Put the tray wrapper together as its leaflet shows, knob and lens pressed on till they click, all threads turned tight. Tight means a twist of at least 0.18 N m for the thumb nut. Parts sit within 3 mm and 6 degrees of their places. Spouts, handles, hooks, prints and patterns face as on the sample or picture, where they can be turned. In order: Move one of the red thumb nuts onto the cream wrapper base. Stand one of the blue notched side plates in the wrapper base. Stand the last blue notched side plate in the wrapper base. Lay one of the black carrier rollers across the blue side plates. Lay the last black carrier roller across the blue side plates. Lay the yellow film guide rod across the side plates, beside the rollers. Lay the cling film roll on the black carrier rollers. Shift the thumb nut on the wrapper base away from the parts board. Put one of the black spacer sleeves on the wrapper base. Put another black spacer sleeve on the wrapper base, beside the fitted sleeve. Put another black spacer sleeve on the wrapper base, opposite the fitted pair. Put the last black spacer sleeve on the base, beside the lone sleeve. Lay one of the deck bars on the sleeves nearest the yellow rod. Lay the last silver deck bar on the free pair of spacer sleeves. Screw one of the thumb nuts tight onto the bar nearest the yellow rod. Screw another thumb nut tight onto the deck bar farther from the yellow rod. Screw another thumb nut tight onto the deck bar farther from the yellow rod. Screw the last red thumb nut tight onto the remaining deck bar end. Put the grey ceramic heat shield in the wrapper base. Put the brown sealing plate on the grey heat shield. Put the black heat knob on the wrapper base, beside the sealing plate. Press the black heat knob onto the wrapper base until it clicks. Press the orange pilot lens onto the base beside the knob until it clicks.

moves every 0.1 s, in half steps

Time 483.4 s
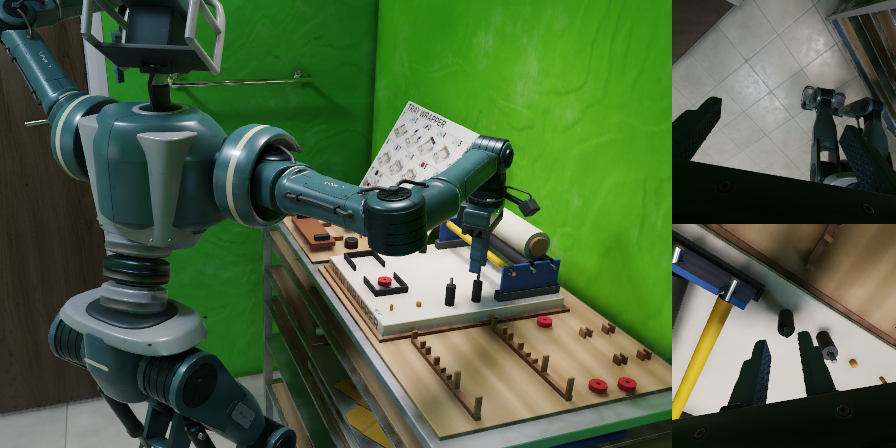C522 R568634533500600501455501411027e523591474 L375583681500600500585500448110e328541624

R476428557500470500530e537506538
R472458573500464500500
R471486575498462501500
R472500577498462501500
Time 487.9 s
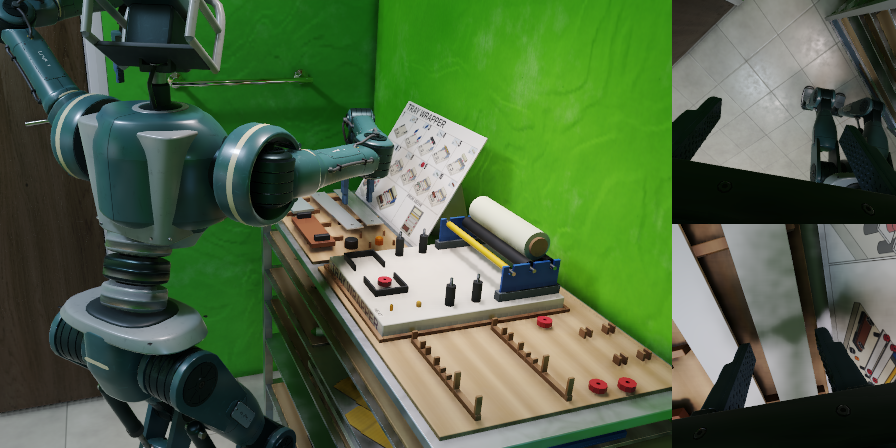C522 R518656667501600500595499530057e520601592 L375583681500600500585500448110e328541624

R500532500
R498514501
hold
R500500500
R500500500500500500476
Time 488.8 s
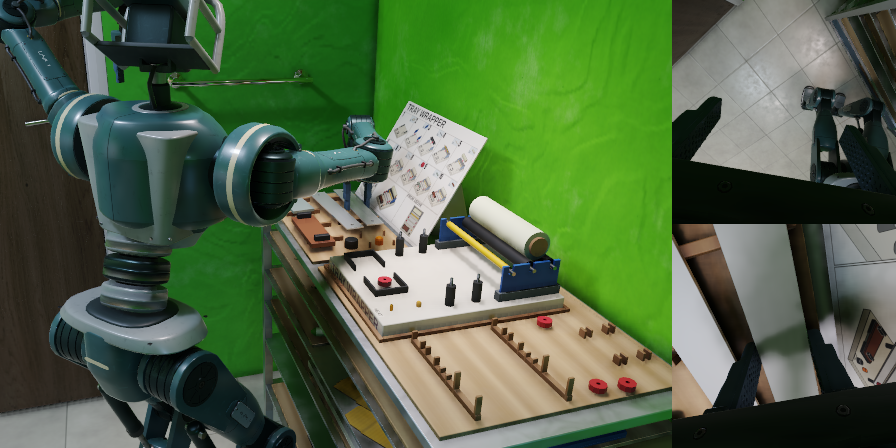C522 R518659667501600500595499530043e520603592 L375583681500600500585500448110e328541624

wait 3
R502486499
R503468496
R505440487
R511422471
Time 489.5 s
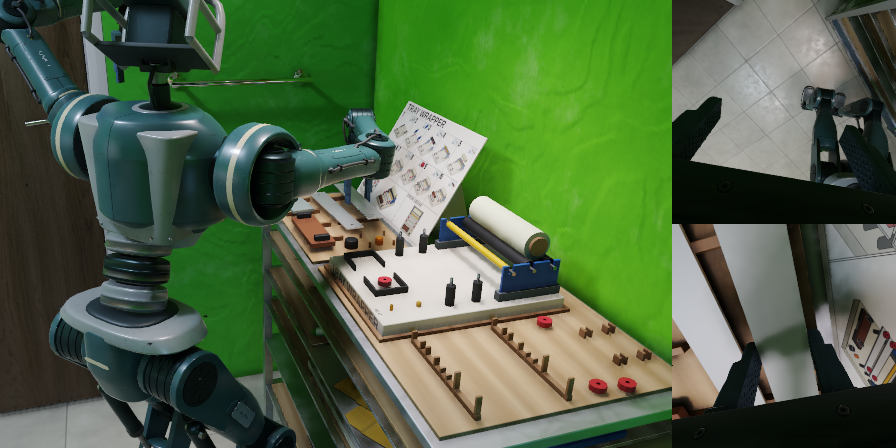C522 R518653666501600500595499530043e522600591 L375583681500600500585500448110e328541624

R522424448
R530438427
R536460411
R539478403
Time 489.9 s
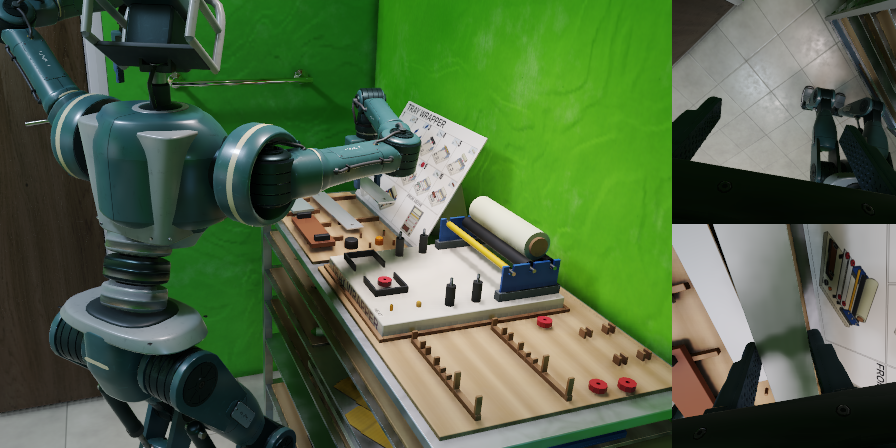C522 R524639652501600501595499530043e534595578 L375583681500600500585500448110e328541624

R539492400
R539496400
R539498398
R540496397498498501500
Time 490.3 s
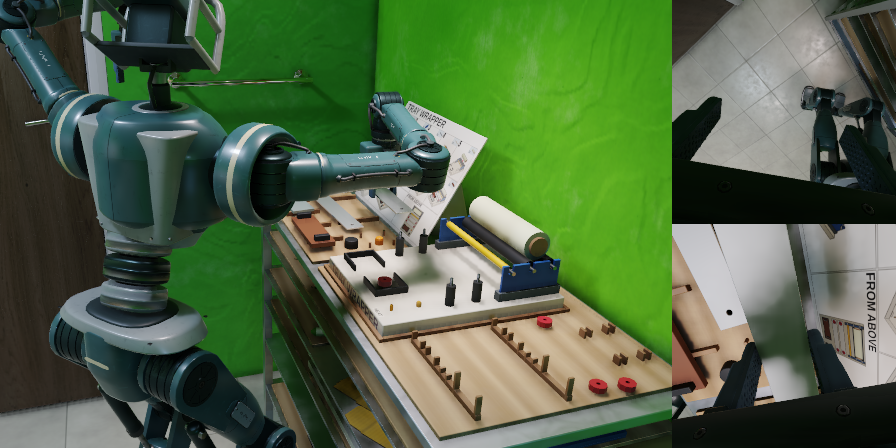C522 R532638630501600501595499530043e545596557 L375583681500600500585500448110e328541624

R541496399
R539498400
R539498400
R539496400
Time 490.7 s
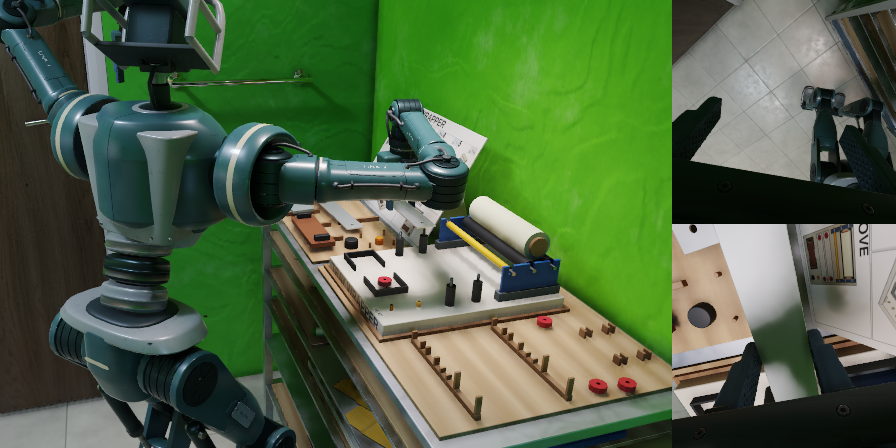C522 R541637608500600500595499531043e549597535 L375583681500600500585500448110e328541624

R539494403
R539496400
R539496400
R539496400
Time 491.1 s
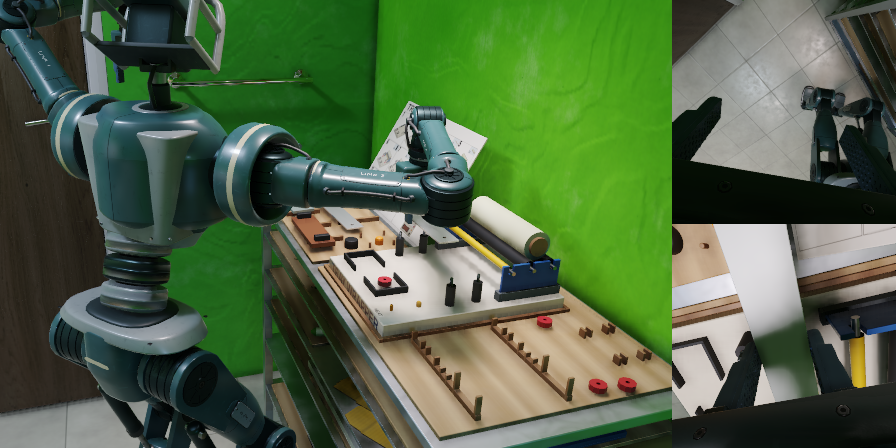C522 R549636586500600500595500531043e547595512 L375583681500600500585500448110e328541624

R539496403
R539500403
R535504413
R528508432
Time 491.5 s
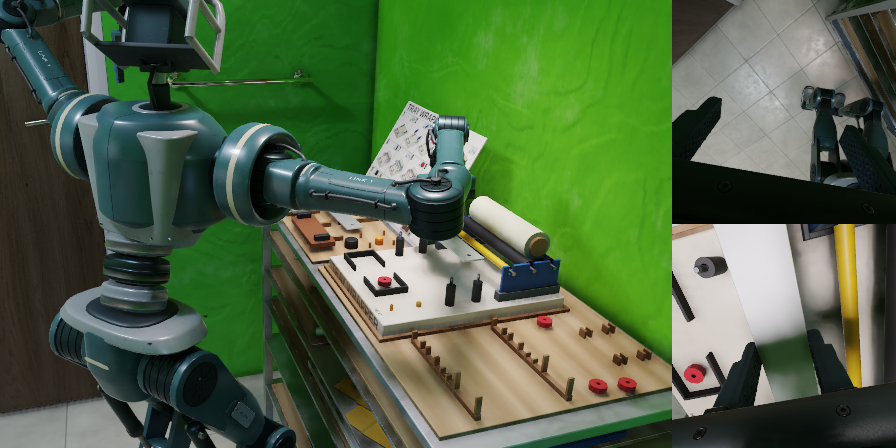C522 R557636566500600500595500531043e539593494 L375583681500600500585500448110e328541624

R518512454
R511514475e489502481
Re497506493
R501502497
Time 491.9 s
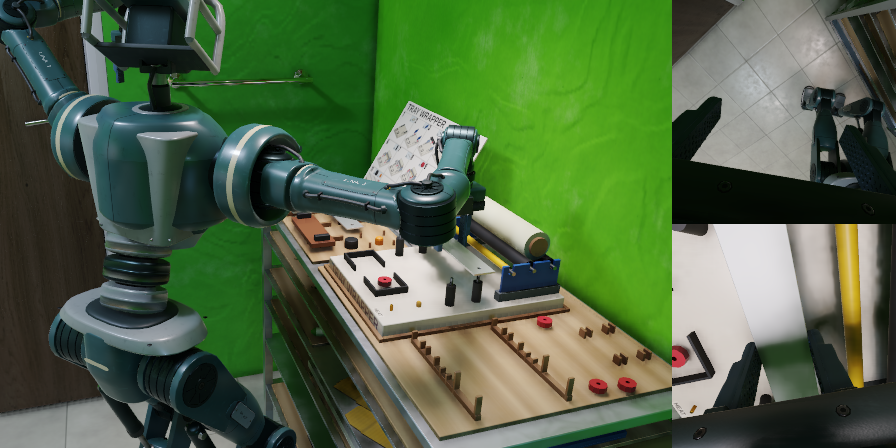C522 R560639559500600500595500531043e536593488 L375583681500600500585500448110e328541623

hold
hold
hold
R500502500
R500506500500498500500
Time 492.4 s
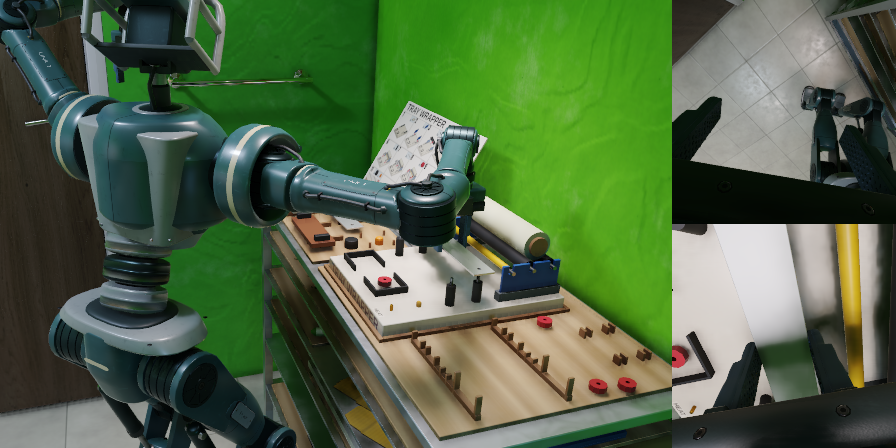C522 R560639559500600500595500531043e536593488 L375583681500600500585500448110e328541623

R500510500
R501510502
R501508502
R498508501
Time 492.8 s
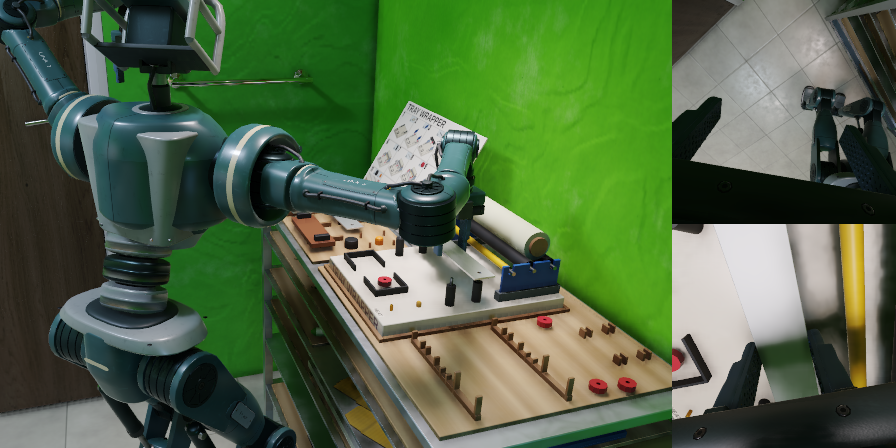C522 R560641559500600500595500532043e536593488 L375583681500600500585500448110e328541623

R498510501
R500510500
R500508500
R500508500
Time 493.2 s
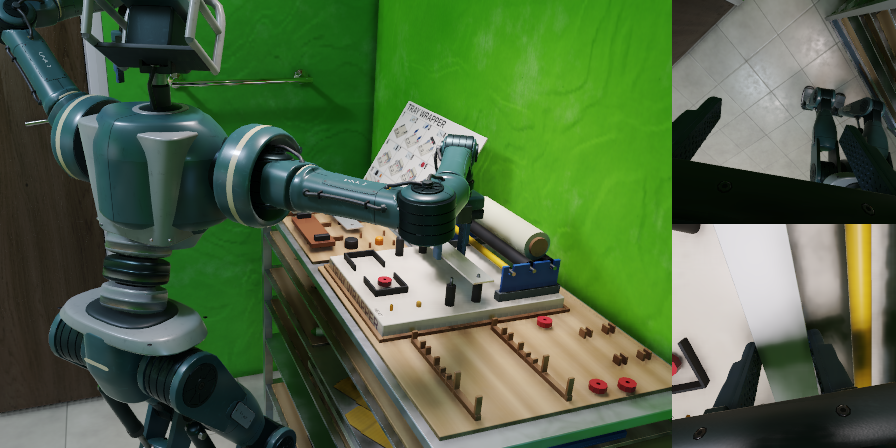C522 R560643559500600500595500532043e535593488 L375583681500600500585500448110e328541623

R500508500
R500508500
hold
hold
hold
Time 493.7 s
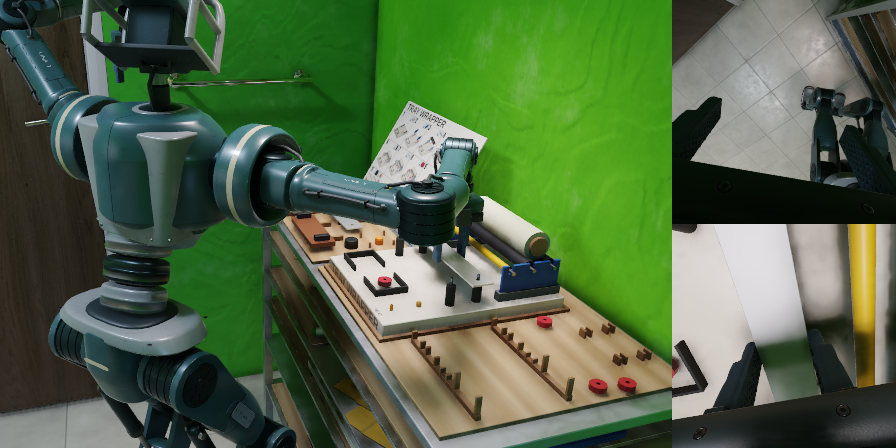C522 R560645559500600500595500532043e535593488 L375583681500600500585500448110e328541623

R500502500500500500510
R500502500500500500503
hold
hold
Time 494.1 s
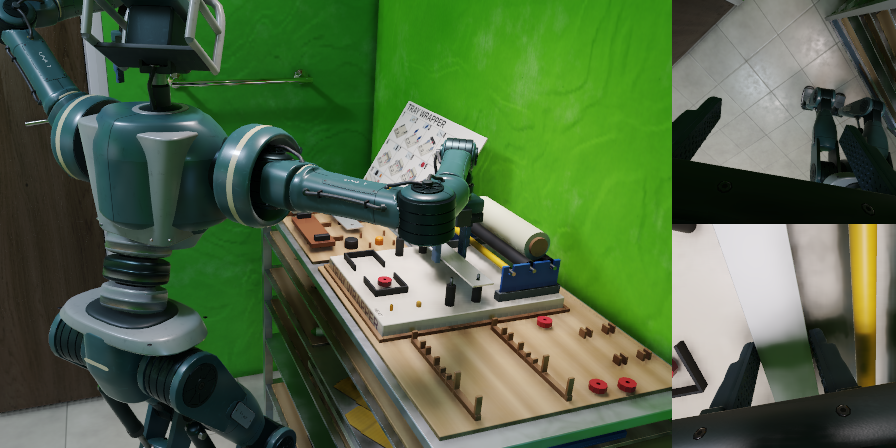C522 R560645559500600500595500532046e535593488 L375583681500600500585500448110e328541623

hold
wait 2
R500486500
R500468500
R496444506
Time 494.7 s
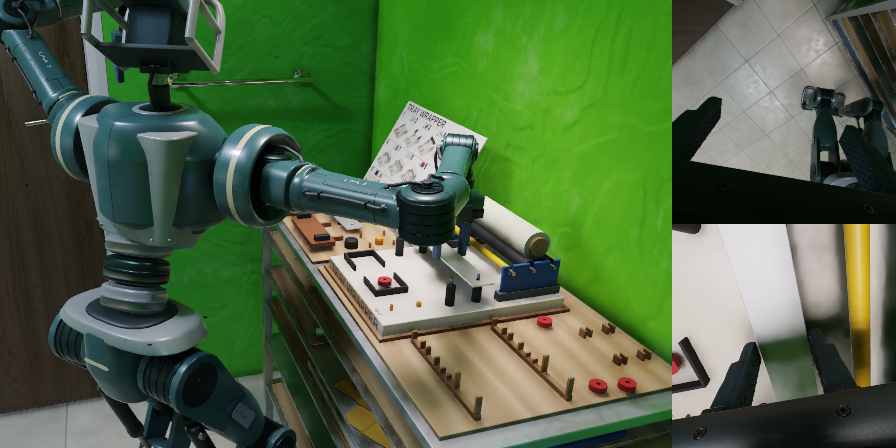C522 R560642559500600500595500532046e535593488 L375583681500600500585500448110e328541623

R489432518
R473448546
R458474575498500501510
R449494590498498501500
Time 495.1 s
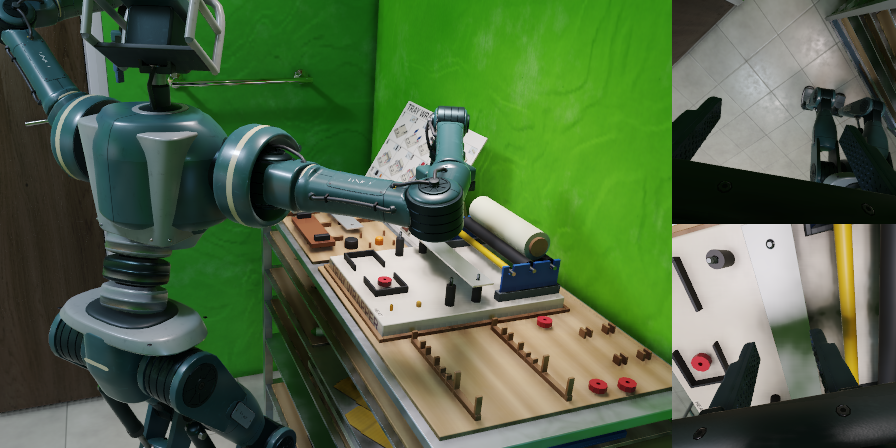C522 R554631568500600500595500532052e541594497 L375583681500600500585500448110e328541623

R446502593
R447504591e531504585
R447504591e523500588 Le500496500
R448506593502498499500e520500595
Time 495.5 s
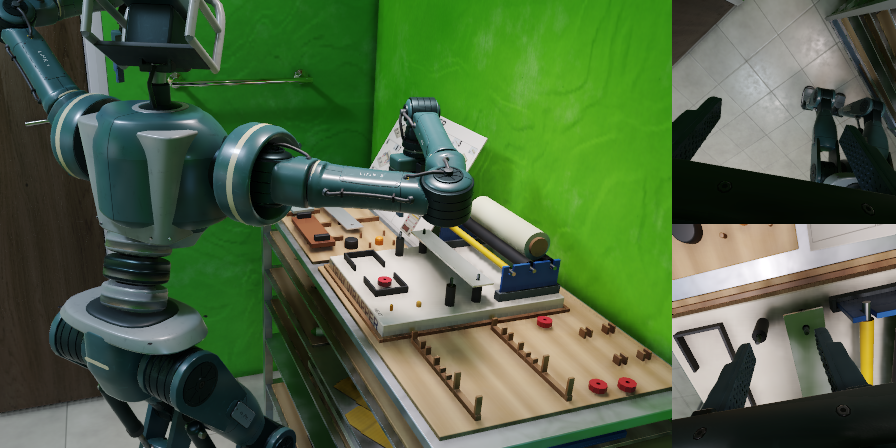C522 R543631589500600499595500533056e548595517 L375583681500600500585500448110e328540623

R448506593
R447504591501498502500
R449504590501498502500
R449506590
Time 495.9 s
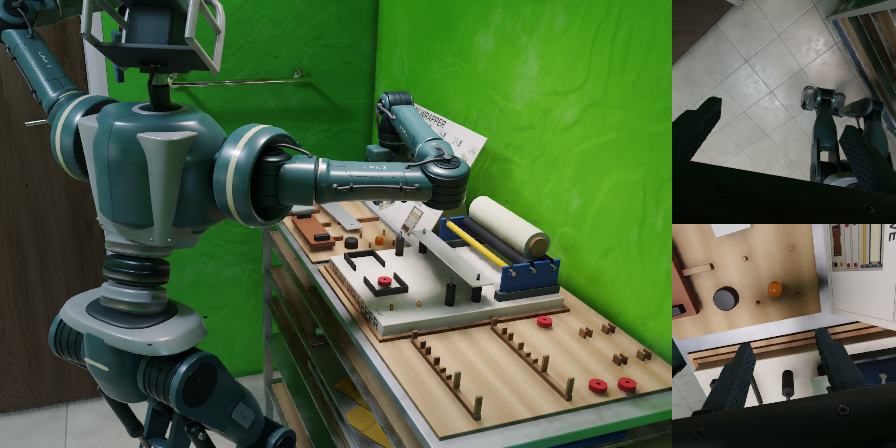C522 R532633609500600499594500534056e549596538 L375583681500600500585500448110e328541623

R447506591
R446504592500498500500
R447504591
R449506590502498499500
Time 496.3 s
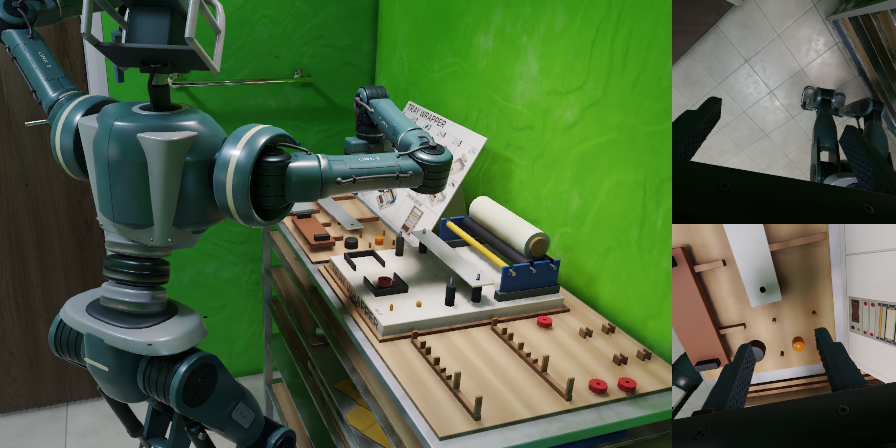C522 R520634629500600499594501535056e544596560 L375583681500600500585500448110e328541623

R449506590
R450504592
R449504590502498499500
R455504578
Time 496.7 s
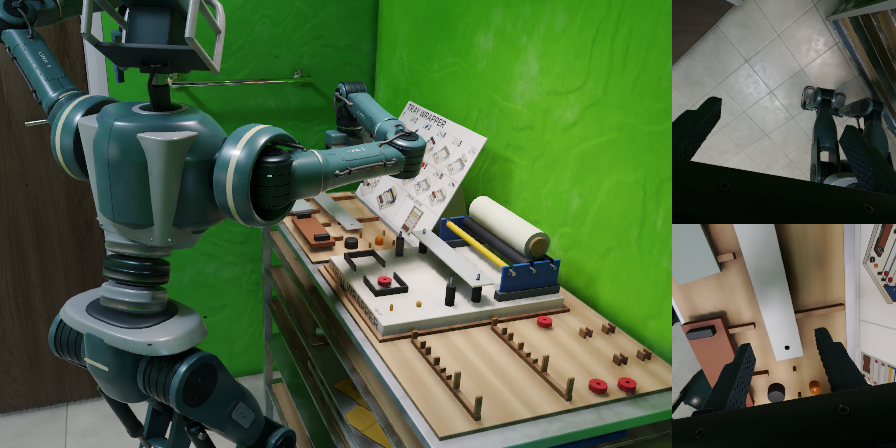C522 R509635649500600499593500536056e533595580 L375583681500600500585500448110e328541623

R462504564
R475502545
R486502526
R495500513
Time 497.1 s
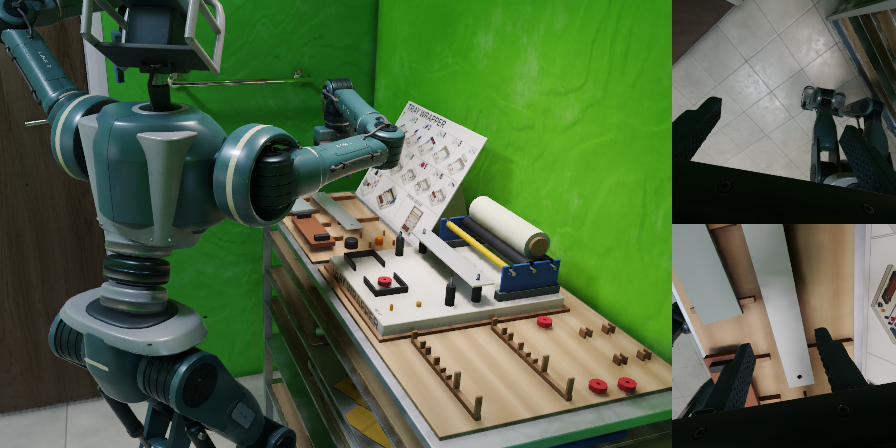C522 R503636659501600500593500536056e525594589 L375583681500600500585500448110e328541623

hold
R500500500
hold
R500502500
R500514500
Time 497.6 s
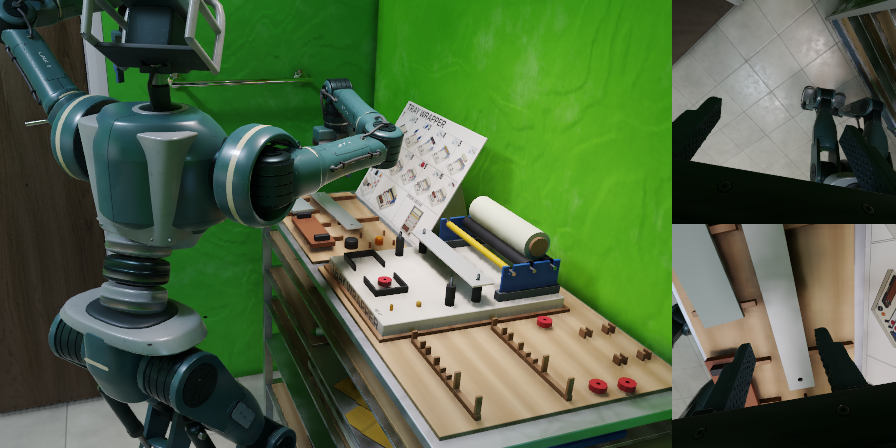C522 R503636660501600500593499536056e524594589 L375583681500600500585500448110e328541623

R500530500
R502556499498500501500
R502578499
R502584499
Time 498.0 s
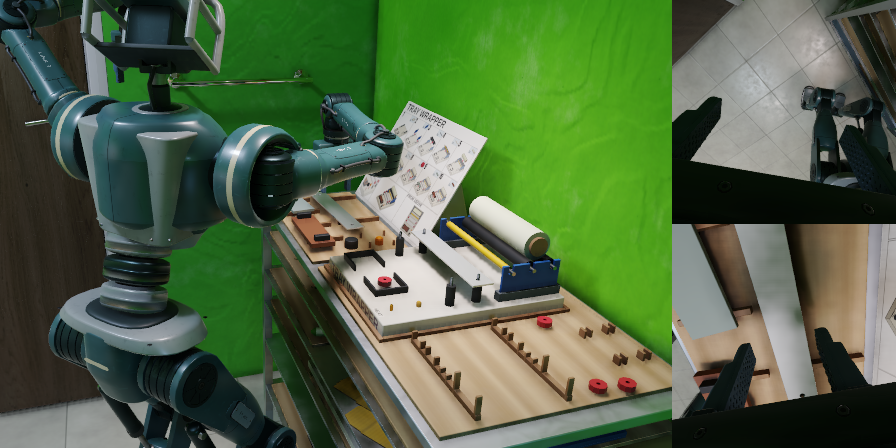C522 R503647660500600499593500536056e525600589 L375583681500600500585500448110e328541623

R500572500
R498550501
R498532501
R500514500
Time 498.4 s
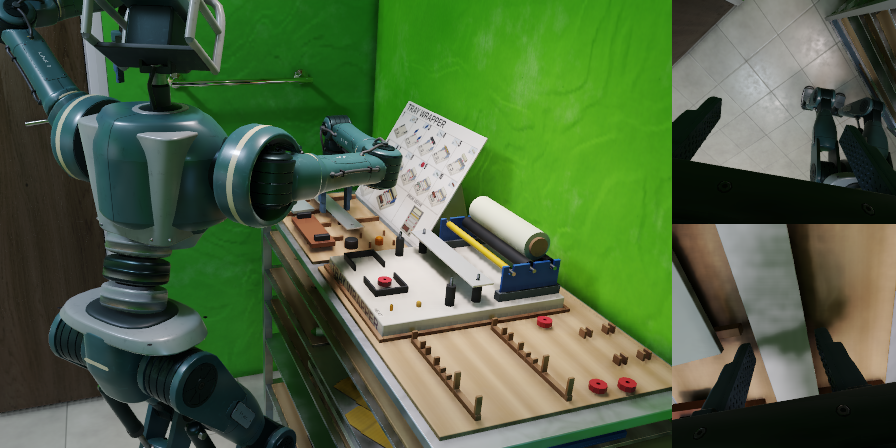C522 R503659660500600499593500536056e524605588 L375583681500600500585500448110e328541623

hold
R500500500
R500500500500500500476
hold
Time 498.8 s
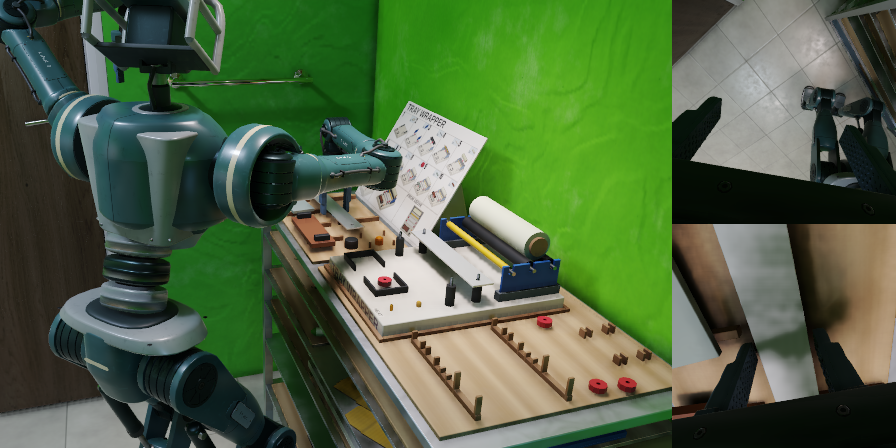C522 R503659660500600499593500536048e524606588 L375583681500600500585500448110e328541623

hold
hold
hold
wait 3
R500486500
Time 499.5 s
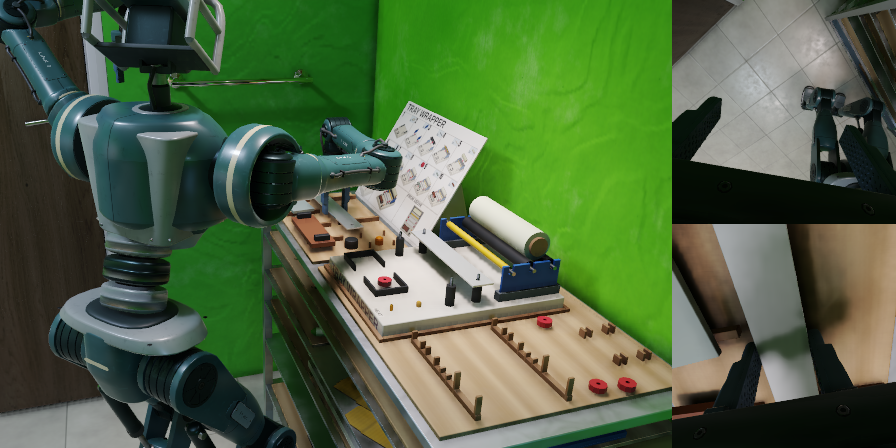C522 R503659660500600499593500536043e524606588 L375583681500600500585500448110e328541623

R501468497
R505442487
R512424473
R521424450
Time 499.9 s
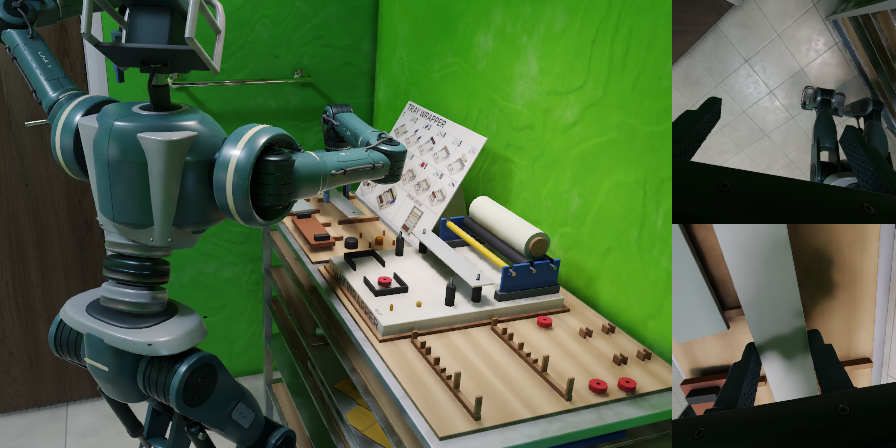C522 R504648657500600500593500536043e527601586 L375583681500600500585500448110e328541623

R529438429
R537460414500502500500
R540478406
R540490402
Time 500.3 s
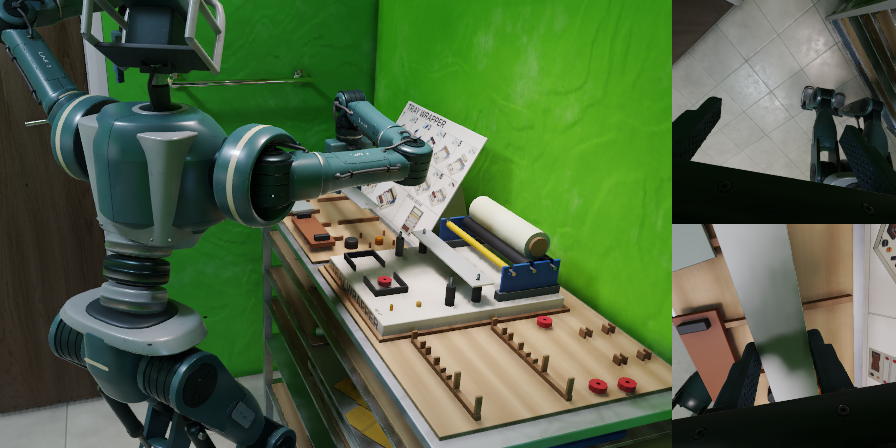C522 R510639642501600501593499536043e539598571 L375583681500600500585500448110e328541623

R541496404498502501500
R542498401
R542498401
R542496401
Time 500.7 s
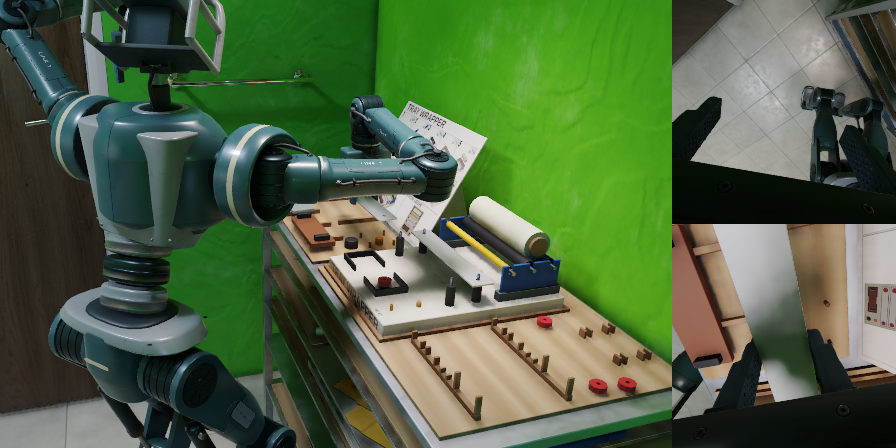C522 R520638618500600500594500535043e547598550 L375583681500600500585500448110e328541623

R540496402498502501500
R540496402
R541496404498502501500
R543496403
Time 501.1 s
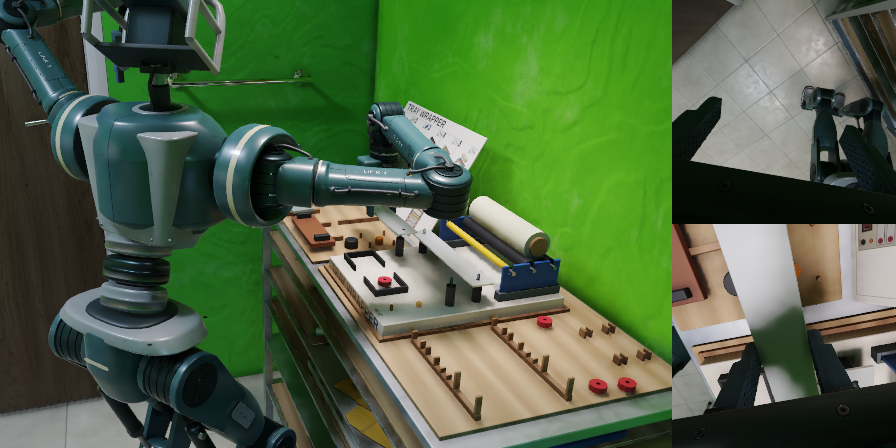C522 R529637597500600500594500534043e549598526 L375583681500600500585500448110e328541623

R540496402
R539496403
R541496404500502500500
R540498406
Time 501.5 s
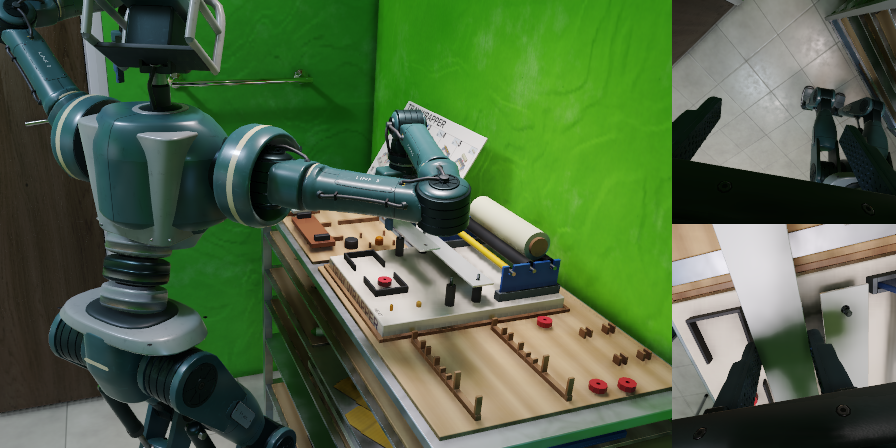C522 R537636578500600500594500533043e543595502 L375583681500600500585500448110e328541623

R540500406497502499500
R535504418
R528508432500502500500e459496440
R518512454
